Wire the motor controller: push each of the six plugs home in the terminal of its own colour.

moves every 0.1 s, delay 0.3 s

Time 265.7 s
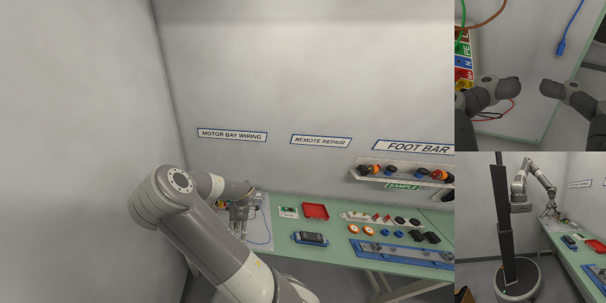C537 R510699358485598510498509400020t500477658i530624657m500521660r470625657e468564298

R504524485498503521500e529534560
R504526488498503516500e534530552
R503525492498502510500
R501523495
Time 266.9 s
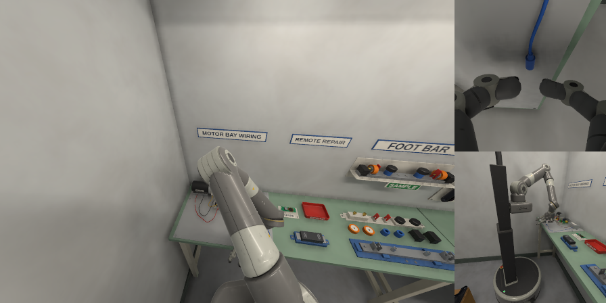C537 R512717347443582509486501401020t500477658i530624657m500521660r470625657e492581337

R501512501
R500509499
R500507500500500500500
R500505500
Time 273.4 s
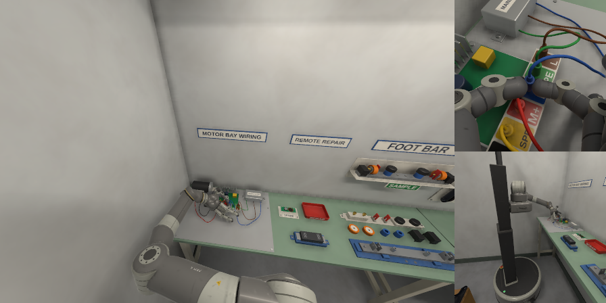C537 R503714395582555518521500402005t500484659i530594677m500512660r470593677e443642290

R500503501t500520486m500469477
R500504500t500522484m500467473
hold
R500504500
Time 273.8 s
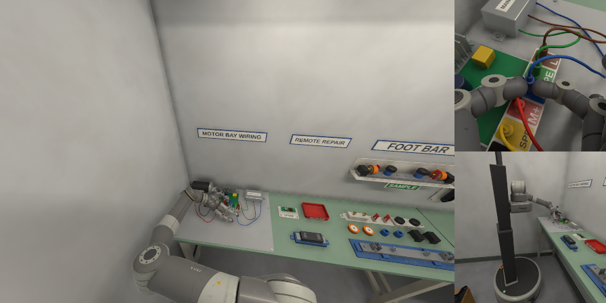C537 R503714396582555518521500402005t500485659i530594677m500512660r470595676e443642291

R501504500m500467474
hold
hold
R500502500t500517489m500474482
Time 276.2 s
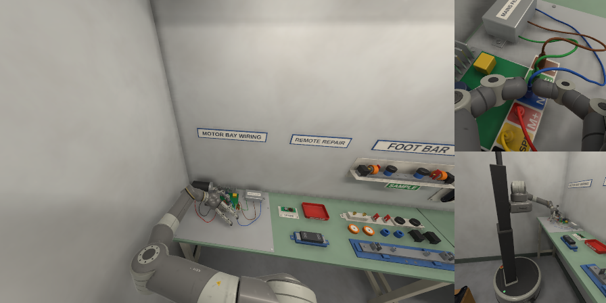C537 R505711395581555518521500402005t500484658i530621660m500512660r470625657e443640290

R501502501t500520485i500495504m500468474r500493506
R501504501t500522485i500493505m500467474r500492506
R501506500i500495504r500492506
R500507500i500496502m500468475r500492506
R498508500i500499501r500492505
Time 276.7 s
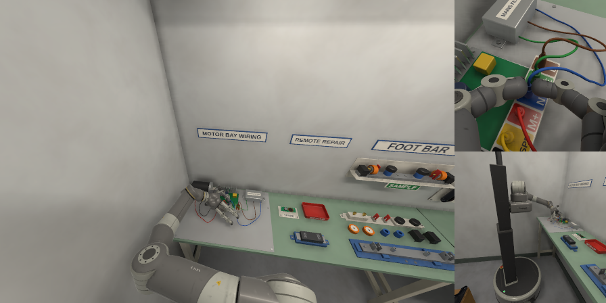C537 R505711396582555518521500402004t500485658i530616664m500511660r470619662e443640290

R498510500t500520487r500492505
R498512500i500495503r500492505
R498513499i500497502r500492505
R498509500r500492504
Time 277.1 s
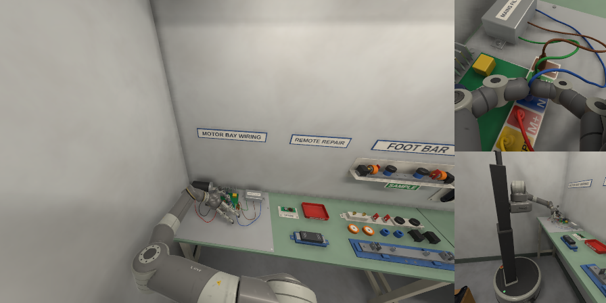C537 R506712396582555518521500402000t500487656i530608670m500509659r470610668e443641291

Ri500498501r500495502
Ri500499500r500497501
Rr500496501
Ri500499500m500469477r500497501
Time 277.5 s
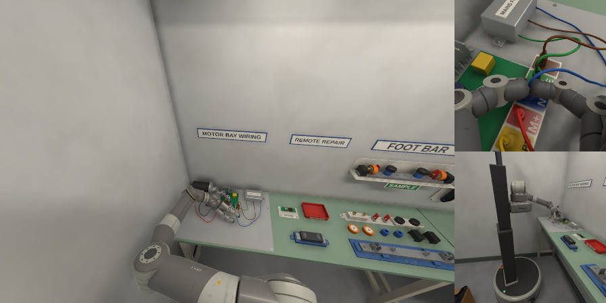C537 R506713396582555518521501402000t500487656i530606671m500509659r470601674e443642292

R499505500t500511495i500505497m500480489r500505497
R500501500t500488509i500514491m500508507r500517491
R501500500t500472513i500519486m500530513r500525485
R501498500t500468512i500515488m500536513r500518489
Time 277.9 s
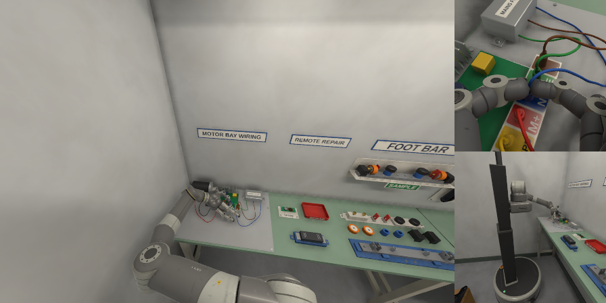C537 R505713396582555518521500402000t500487656i530604672m500509659r470595676e443642292

R499492499m500531507r500514489
R494484497t500488502i500505496m500512502
R492476492501500502500t500497500i500505496m500502500
R492471488501501504500i500504496
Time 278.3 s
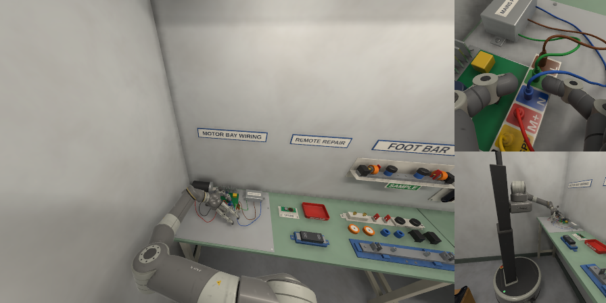C537 R506713396581555518521500402041t500467668i530619662m500531671r470617663e443641291

R494470486503503510500t500500499i500502498
R496473485505504516500i500502498
R498476483506504520500i500504496
R500478483506504521500
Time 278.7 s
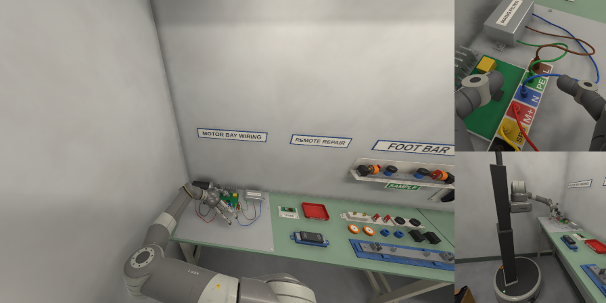C537 R503703393580558518521502402065t500456670i530623658m500543672r470624657e441634286

R500479484506504521500
R501481483506505521500
R501480482506505521500
R501479481505504521500
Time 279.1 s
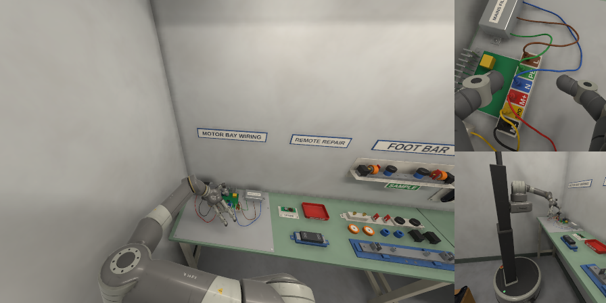C537 R501693386562576520513516402065t500455670i530622659m500543672r470624657e440612279

R501482481504503517500
R501486484503502511500
R500493491502501505500
R499498498500501502500
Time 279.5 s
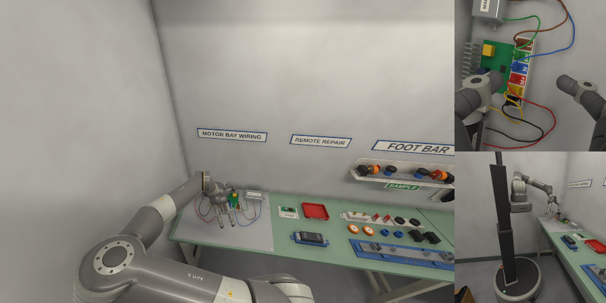C537 R500684378536590525500527404065t500455670i530622659m500543672r470624657e446587273

R500500501
hold
hold
hold
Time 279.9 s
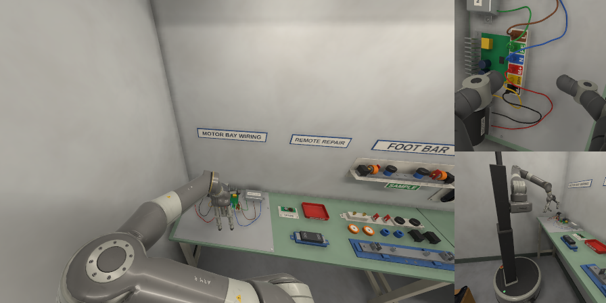C537 R500680374527592528494530405065t500455670i530622659m500543672r470624657e450578269

hold
hold
hold
hold
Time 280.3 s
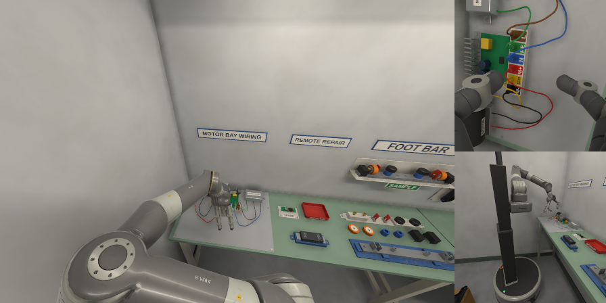C537 R500680374527592527494530405065t500455670i530622659m500543672r470624657e450578270

hold
hold
hold
hold
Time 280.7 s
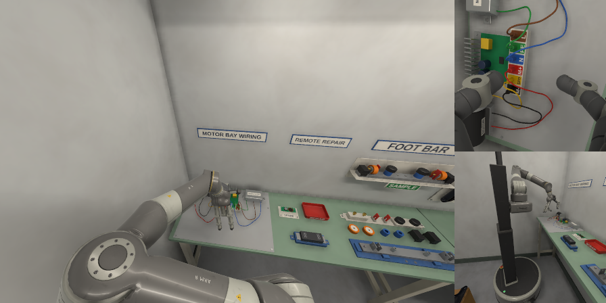C537 R500680374527592527494529405065t500455670i530622659m500543672r470624657e450578270

hold
hold
hold
hold
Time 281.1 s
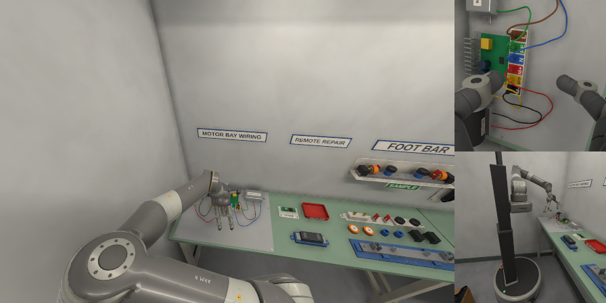C537 R500680374527592527494529405065t500455670i530622659m500543672r470624657e450578270

done
